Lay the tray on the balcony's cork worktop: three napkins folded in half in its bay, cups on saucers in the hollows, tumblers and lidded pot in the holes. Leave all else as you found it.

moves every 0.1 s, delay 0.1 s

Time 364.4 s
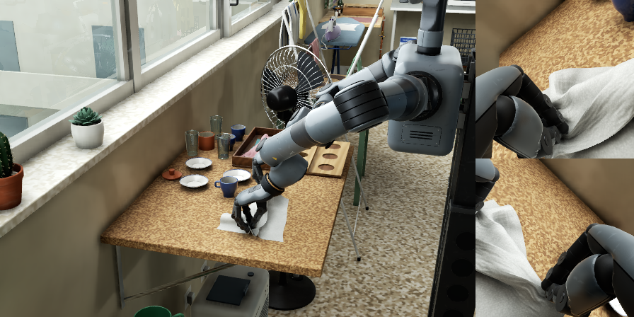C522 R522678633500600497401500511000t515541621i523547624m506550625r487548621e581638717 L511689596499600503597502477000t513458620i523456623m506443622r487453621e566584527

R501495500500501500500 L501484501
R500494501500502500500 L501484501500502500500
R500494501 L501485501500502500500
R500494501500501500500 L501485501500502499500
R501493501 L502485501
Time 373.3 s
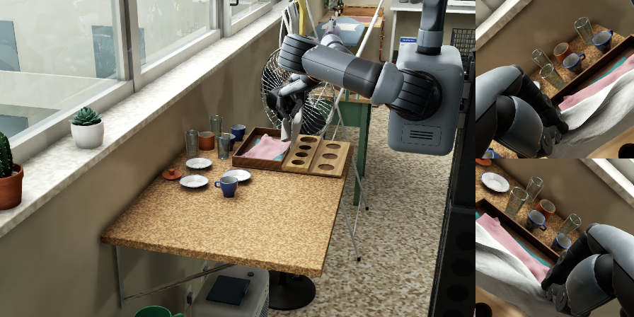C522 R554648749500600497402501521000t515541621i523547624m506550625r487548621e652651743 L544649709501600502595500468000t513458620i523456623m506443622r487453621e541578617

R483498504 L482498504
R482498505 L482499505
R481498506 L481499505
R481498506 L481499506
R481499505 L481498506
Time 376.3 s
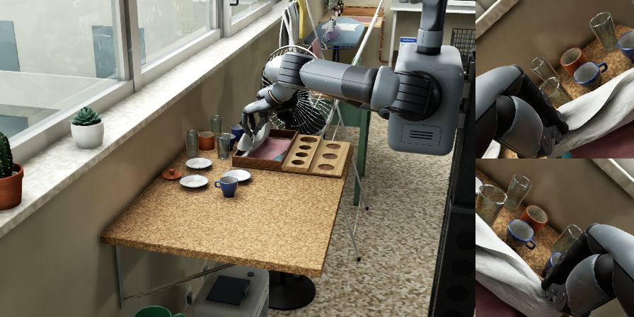C522 R526667756489599499403489522000t515541621i523547624m506550626r487548621e638652743 L516668716491599506594510469000t513458620i523456623m506443622r487453621e541591622

R517511495501500504500 L517511495501500503500
R516512495501500504500 L517511495501500503500
R515512495500500503500 L516511496500500503500
R515511496500500503500 L515511496500500503500
R514510496501500502500 L514510496501500503500e501505502
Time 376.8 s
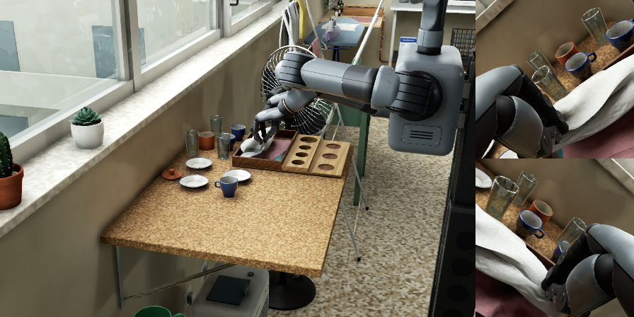C522 R536674754482598501404482521000t515541621i523547624m506550626r487548621e653656737 L525675714485599508594517469000t513458620i523456623m506443622r487453621e542591623

R512509496501500502500 L512509496
R509507497 L510507496500500502500
R506505498500500501500 L507505498
R503502499
hold
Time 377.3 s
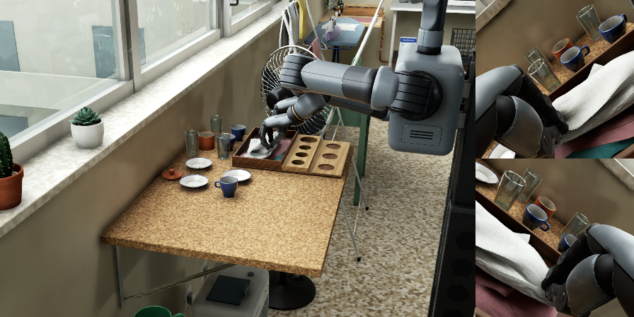C522 R540677753479598502405479521000t515541621i523547624m506550626r487548621e659657734 L530678712482598508593520469000t513458620i523456623m506443622r487453621e543593624

R500500500
L500500499501500500500
hold
hold
hold
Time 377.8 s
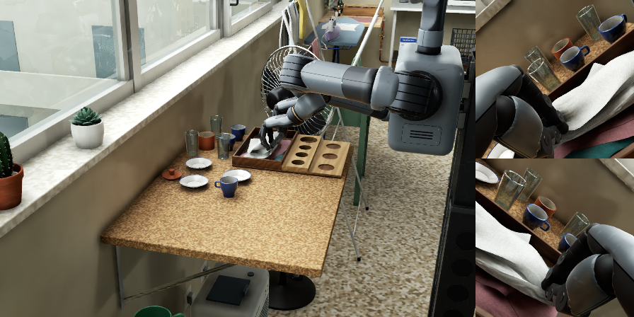C522 R540677753479598502404479521000t515541621i523547624m506550626r487548621e659657734 L530678712482598509593520469000t513458620i523456623m506443622r487453621e542593624

R502501500 L501500500
R503502499500500501500 L502501499500500501500
R505502499 L504502499
R507503499501500501500 L506503499500500502500
R507503499501500502500 L507503498501500502500
R507503498 L507502498501500502500
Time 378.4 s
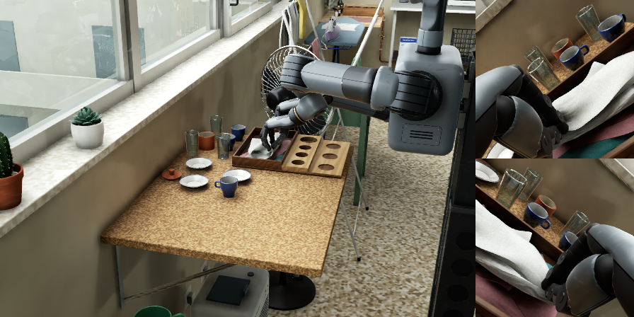C522 R542678752478597503405478521000t515542621i523547624m506550626r487548621e663657732 L532679712480597509592522469000t513458620i523456623m506443622r487453621e543593625

R507502498500500501500 L506502498
R507502498500500501500 L507503498500500501500
R507502498500500501500 L507503498
R507502498500500501500 L507502498500500501500
R507502498500500501500 L506501497
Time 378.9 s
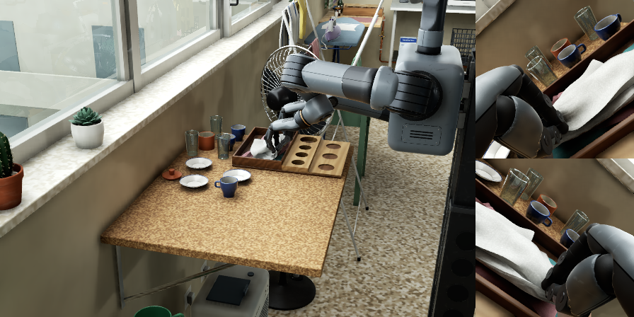C522 R546679751475597503405475521000t515542621i523547624m506550626r487548621e667657729 L535680711477597510592525469000t513458620i523456623m506443622r487453621e544593627

R506501498 L505501498500500501500
R504501499 L504501499
R502500499501500501500 L503501499
R501500499 L502500499
R501500499500500500500
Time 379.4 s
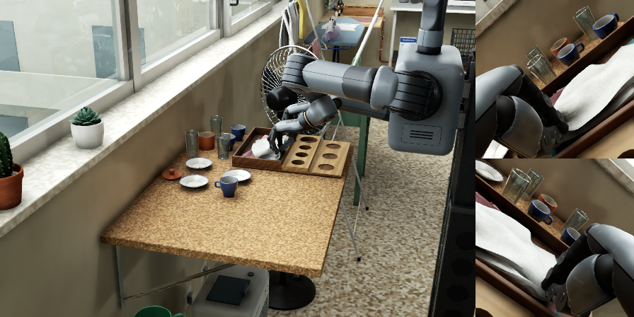C522 R548680751474596503406474521000t515542621i523547624m506551626r487548621e670657728 L537681710476597510592526469000t513458620i523456623m506443622r487453621e544593627

hold
hold
hold
R500497500500500499500 L501496500
R501492500499500498500 L502492500500500498500
R503487499499500497500 L503487499500500497500
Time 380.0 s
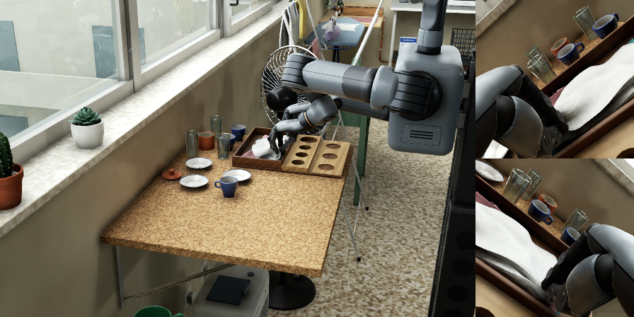C522 R549680751475597503406475521000t515542621i523547624m506551626r487548621e670657728 L538680710476597510592526469000t513458620i523456623m506443622r487453621e544593627

R504484499499500497500 L504484498499500497500
R504482499499500496500 L505483498499501497500
R505482499499500496500 L505483498499500496500
R505483498499500496500 L505483498498500496500
R506483498499500496500 L505483499498500496500
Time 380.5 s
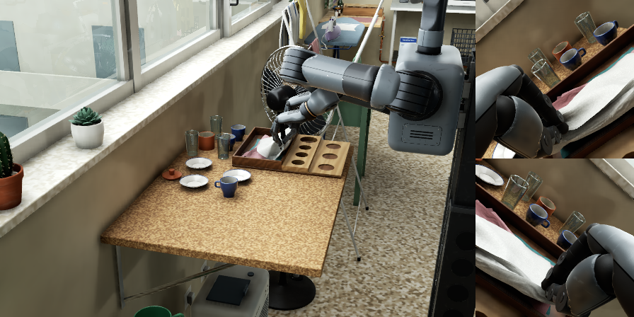C522 R551670750481598501404481521000t515541621i523547624m506550626r487548621e668653734 L541671709483598509593519469000t513458620i523456623m506443622r487453621e542587623

R506482498499500496500 L506482499499500496500
R506482498499500496500 L507482498499500496500
R506482498499500496500 L507483497498500496500
R507483498499500495500 L507483498498500496500
R508484498499500495500 L508485498499500496500
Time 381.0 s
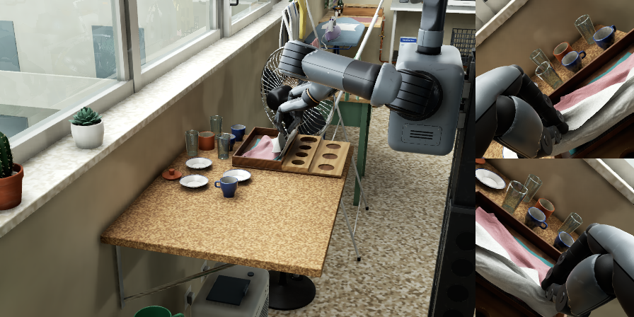C522 R555661749489599500403489522000t515541621i523547624m506550626r487548621e667650739 L544662708490599506594511468000t513458620i523456623m506443622r487453621e542582620

R509486498499500496500 L509487497499500495500
R512488497499500496500 L512489496498500495500
R514491496499499495500 L514490496498500496500
R513495496499499495500 L513495496499500496500
R511500497499500497500 L511500497499500497500
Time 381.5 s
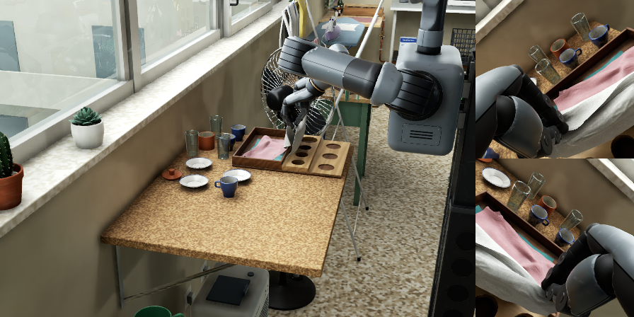C522 R561655747497600498402498521000t515541621i523547624m506550626r487548621e667647741 L551656707498600504595503468000t513458620i523456623m506443622r487453621e541580619

R507509498 L507509498
R504516498500500499500 L504517499
R502520499 L501520500
R499520500 L499519500
R497518501 L497518500e499513502
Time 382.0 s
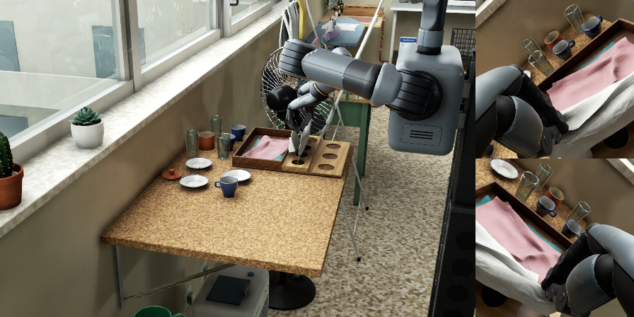C522 R564662747500600497402500521000t515541621i523547624m506550626r487548621e671648738 L553663706500600503595500468000t513458620i523456623m506443622r487453621e542584621

R495516501 L495516501
R492513501 L492513502500500499500
R489510503500500499500 L489509503
R485507504500500498500 L485507504500500498500
R483505505 L483506505
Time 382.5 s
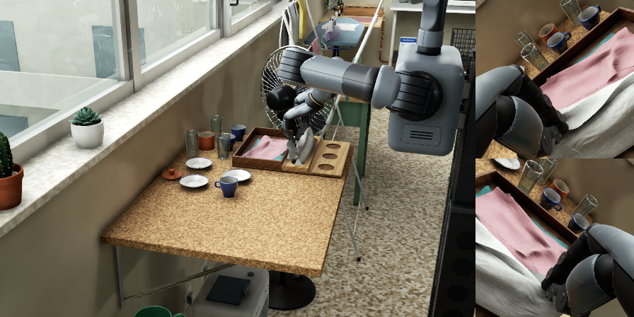C522 R560669748501600497402501521000t515541621i523547624m506550626r487548621e667649739 L549670707502600502595499468000t513458620i523456623m506443622r487453621e541589620

R482505505500500499500 L481505505500500499500
R481505505499500499500 L482505505499500499500
R482504505499500499500 L482505505499500499500
R484504505500500499500 L483504505500500499500
R484504504500500499500 L483504505500500499500
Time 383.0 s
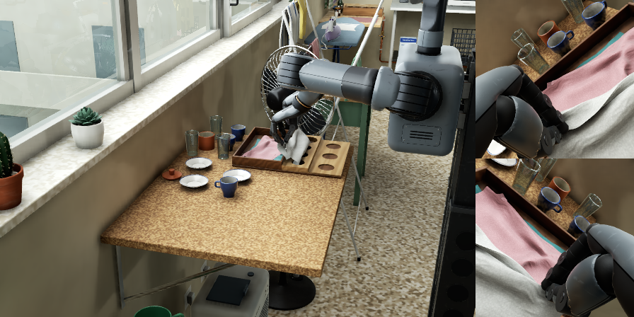C522 R550672750504600496402504521000t515541621i523547624m506550626r487548621e657649743 L539673710504600501595496468000t513458620i523456623m506443622r487453621e540592620

R483504504500500499500 L484504505500500499500
R483504505500500499500 L484504504500500499500
R483504505500500499500 L483503504500500499500
R484504504 L482504505500500499500
R484504504500500499500 L483504505500500499500
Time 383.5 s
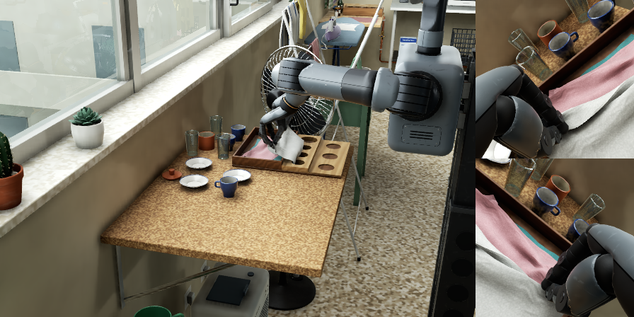C522 R541674753506600496403507521000t515541621i523547624m506550626r487548621e647649746 L530675712507600501595494468000t513458620i523456623m506443622r487453621e540595620

R484505505 L484505504500500499500
R484505504 L485505504500500499500
R485505504500500500500 L486504504
R487504503500500499500 L487504503
R491503502 L490503503
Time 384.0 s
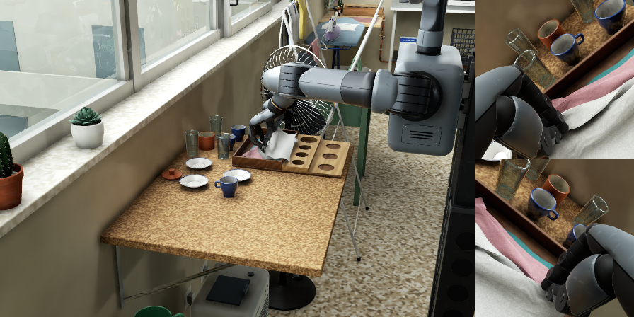C522 R532677755508600495403508521000t515541621i523547624m506550626r487548621e639649746 L522678714508600500595492468000t513458620i523456623m506443622r487453621e541598622

R494502502 L494502502500500499500
L498501501
hold
hold
hold
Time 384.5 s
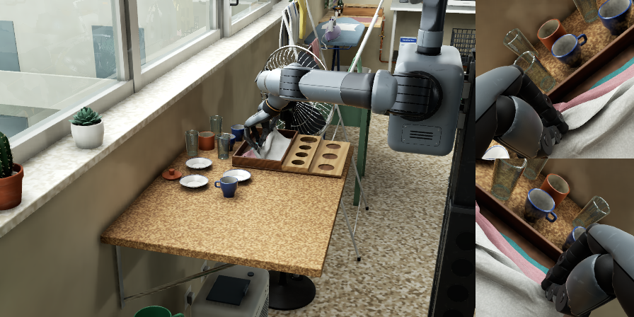C522 R530678756508600496403509521000t515541621i523547624m506550626r487548621e637649746 L520679715509600500594491468000t513458620i523456623m506443622r487453621e541599622

hold
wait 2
R498500500 L498500500
R496501501 L496501501
R494503501 L495503501
R493504501 L493504502500500501500
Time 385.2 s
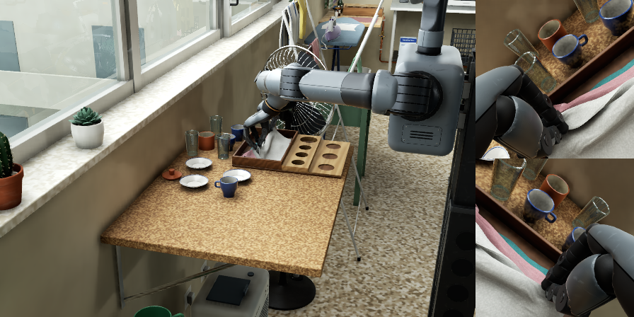C522 R529678756508600496403509521000t515541621i523547624m506550626r487548621e636649746 L519679716509600500594491468000t513458620i523456623m506443622r487453621e542600623

R493504501 L493504502
R494504502 L493504502
R495505502 L495505501
R495505501 L496505501
R496503500 L497503501
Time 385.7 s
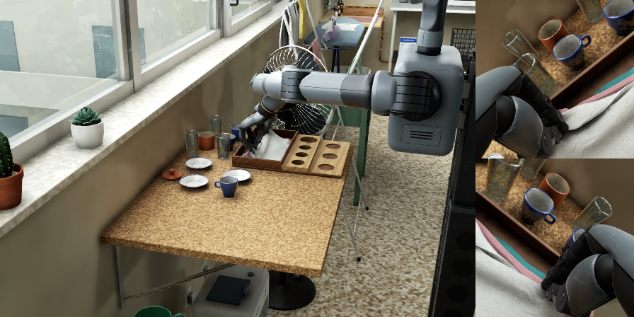C522 R526681757508600495403509521000t515541621i523547624m506550626r487548621e633649746 L515682716509600500594492468000t513458620i523456623m506443622r487453621e543602624

R498502500 L497502500
hold
L500500500
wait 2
Rt505521490i499485492m500490494r500501500 Lt507481492i499512494m500504499r500498500
R501500500t503508497i500499499m500501497r499508501 L501500500t505494498i500499499m500498500r499492500
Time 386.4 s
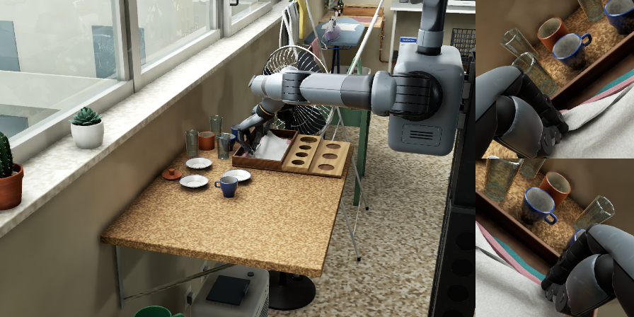C522 R525682757508600495403509521000t515541621i523547624m506550626r487548621e632649745 L514682717508600500595492468000t513458620i523456623m506443622r487452621e543603625

Rt502491502i501514501m500510498r499513501 Lt503509503i502483502m500492502r499485500
R501500500t502485503i502518501m500515499r499516500 L502500499t503515503i502480502m500491502r499484500
R501500500t502484504m500514501r499512500 Lt503515503m500492501
R502499499t500490501r499507499 Li501490501m500496501r499494500
Rt500497500i500504500 L501499499i500496500m500499500r500497500
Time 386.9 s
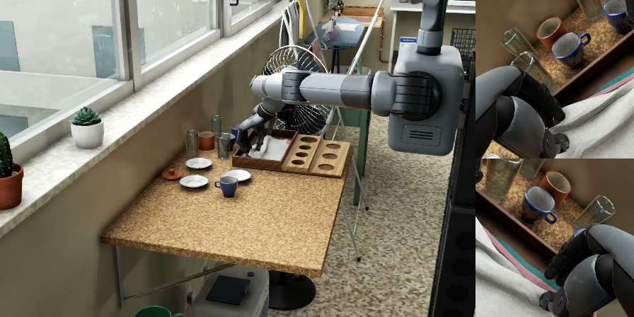C522 R525681757508600496403509521022t517527624i525565625m506566625r486566621e633649745 L515683717508600500595492468021t516472623i525435625m506434624r486435621e543603624

R501499500r500501500
R501498500 L501497500
R502496499 L501496500
R502494499 L501494499
R501491499 L501491499
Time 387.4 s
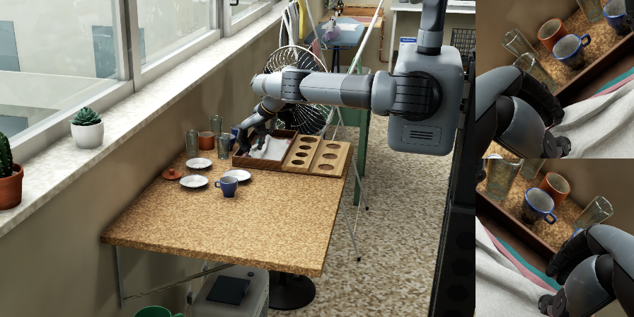C522 R526680757508600496403509521023t517527623i525567625m506567625r486567621e633649746 L515681716508600500595492468023t517473623i525434625m506433624r486433621e542601624

R501487500 L502487499
R501483500 L502483500
R501478499 L502478500
R501477499 L502477499
R502485499 L501486499
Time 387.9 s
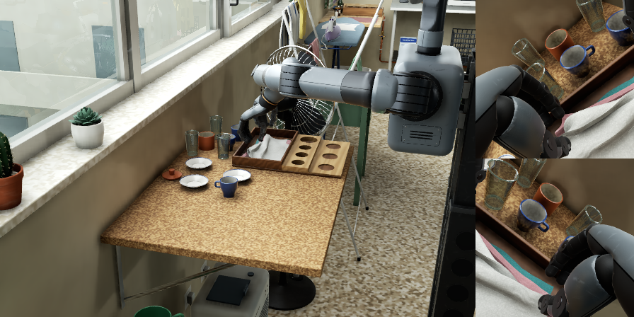C522 R527670757508600496403509521023t517527623i525567625m506567625r486567621e632647748 L516671716508600500595492468023t517473623i525433625m506433624r486433621e541596622

hold
R500500500 L500500500
L500500500
R500500500 L501499500
R505496498500500501500 L505496498
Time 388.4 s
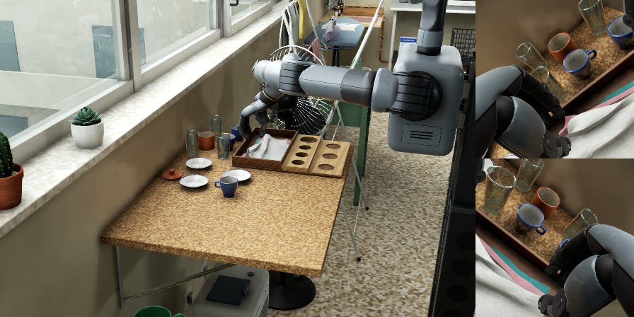C522 R527669757508600496403509521023t517527623i525567625m506567625r486567621e632646748 L516670716508600500595492468023t517473623i525433625m506433624r486433621e541595622

R511492497500500502500 L510493496500500501500
R517489495501501503500 L517489494501500503500
R521486494501501504500 L522486493501500504500
R521486494501500504500 L522486493501500503500
R518488495501500503500 L519488494501500503500
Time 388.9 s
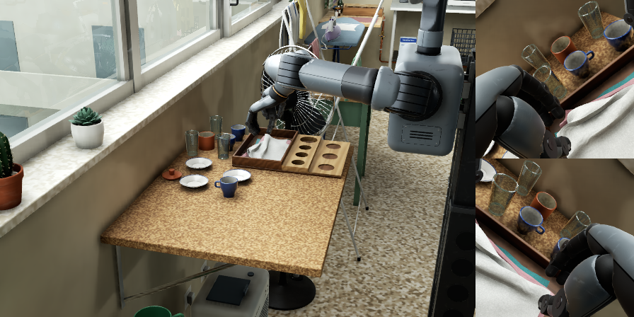C522 R536663754502600497402502522023t517527623i525567625m506567625r486567621e642647748 L525664713504600502595497468023t517473623i525433625m506433624r486433621e540589619

R513492496500500502500 L513491496500500502500
R509495497500500501500 L509494497500500501500
R505497498
hold
L500500500
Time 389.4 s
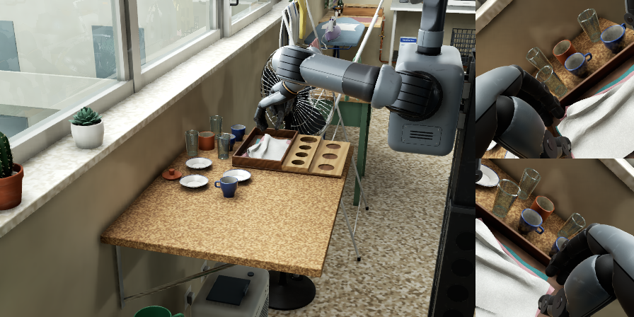C522 R540660753499600498403500522023t517527623i525567625m506567625r486567621e647648747 L529661712501600502595500468023t517473623i525433625m506433624r486433621e540586618

hold
Lt500503500i500497500m500497500r500497500
R500500500 L497502503t500505500i501494500m500494500r499494500
L492504505t500505500
L488507508r500497500
L485509510i500499500
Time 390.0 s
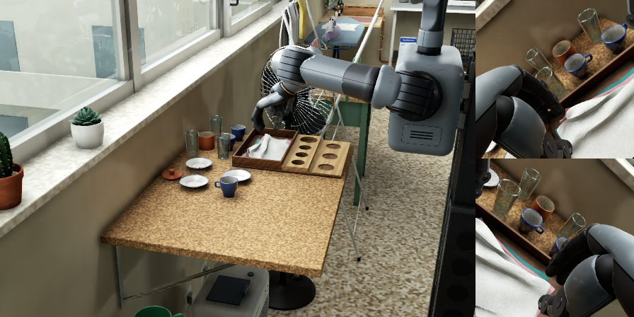C522 R540660753500600497402500522023t517527623i525567625m506567625r486567621e647648747 L527662714501600502595499468033t517478623i526428625m506428624r485428621e540587619

L484511510
L486513509500500501500
L488514508
L490514507
L492515507
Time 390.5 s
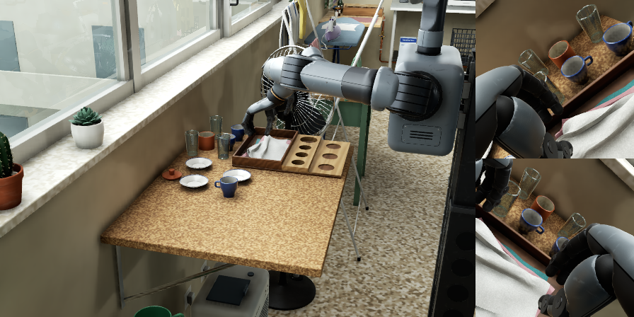C522 R540660753500600498402500522023t517527623i525567625m506567625r486567621e647648747 L519670719501600502595500468034t517478623i526428625m506428624r485428621e543594625

L493517506
L494517505
L495515503
L497512502
L499509501
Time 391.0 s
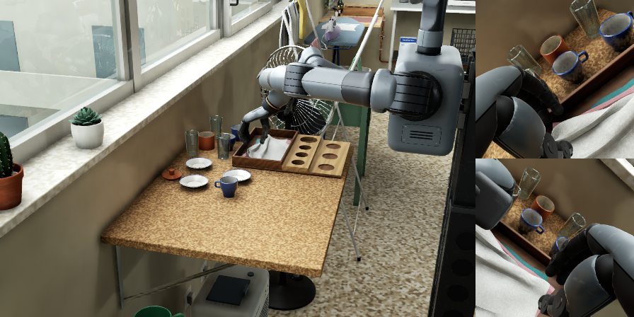C522 R540660753500600497402500522023t517527623i525567625m506567625r486567621e647648747 L516678722501600502595500468034t517478623i526428625m506428624r485428621e545600628

hold
L500501500
hold
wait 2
L499501500
L499502500
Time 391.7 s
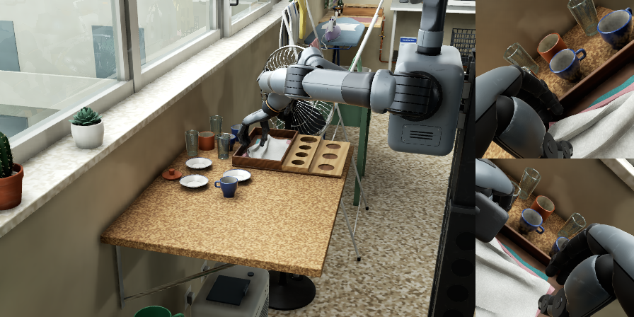C522 R540660753500600497402500522023t517527623i525567625m506567625r486567621e647648747 L516680722501600502595500468034t517478623i526428625m506428624r485428621e545600629

L500504499
L500505499
L499505500
L499505500
L500506500
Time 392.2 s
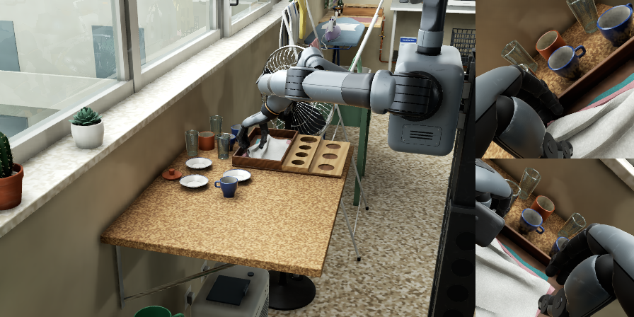C522 R540660753500600497402500522023t517527623i525567625m506567625r486567621e647648747 L515682722501600502595500468034t517478623i526428625m506428624r485428621e546602629

L500506500
L499505500501500500500
L499505499
L499505499
L499504500
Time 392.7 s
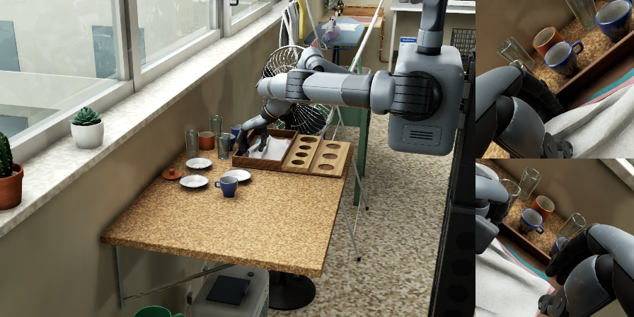C522 R540660753500600497402500522023t517527623i525567625m506567625r486567621e647648747 L515685722501600503595500468034t517478623i526428625m506428624r485428621e546604629

hold
hold
Lt500499500i500502500m500501500r500502500
Lt500495500i499506500m500505500r500505500
hold
Li499506500m500505500r500505500
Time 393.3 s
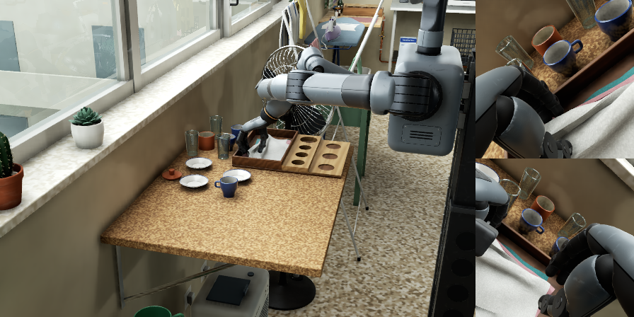C522 R540660753500600497402500522023t517527623i525567625m506567625r486567621e647648747 L515686722501600503595500468027t517475623i525432625m506432624r485431621e546604630

Lt500497500i499506500m500505500r500505500
Lt500497500i499506499m500505500r500505500
Lt500497500i499506499m500505500r500505500
Lt500496500i499506500m500505500r500505500
Lt500496500m500505500r500505500
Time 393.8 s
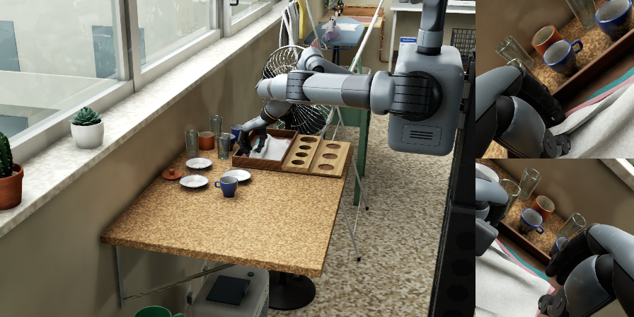C522 R540660753500600497402500522023t517527623i525567625m506567625r486567621e647648747 L515686722501600503595500468015t517471623i525441624m506439625r486439621e546604630

Lt500496500i500504500m500505500r500505500
Lt500496500i499506500m500505500r500505500
Lt500496500m500505500r500505500
Lt500496500i499506500m500505500r500506500
Lt500496500i499506499m500505500r501506500
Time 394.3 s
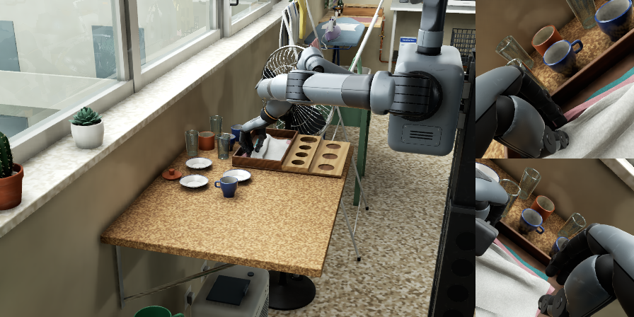C522 R540660753500600497402500522023t517527623i525567625m506567625r486567621e647648747 L515686722501600503595500468002t517465623i524448625m506446625r487446621e546604630

Lt500495500m500505500r501506500
Lt500495500m500505500
Lt500494500
Lt501496499m500501499
Lt501491497i500506498m500503498
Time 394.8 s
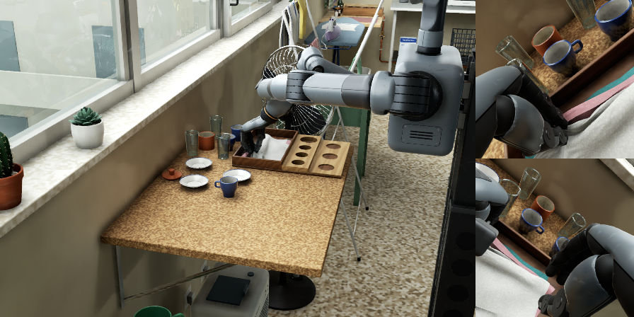C522 R540660753500600497402500522023t517527623i525567625m506567625r486567621e647648747 L515686722501600503595500468000t516464625i524450625m506451626r487452621e546604630

Lt502487496i499508497m500505498
hold
L500501500
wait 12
Lt502483494i499510496m500505497
Lt504474489i499515493m500508495
Lt506464483i498521490m500511494
Lt506464482
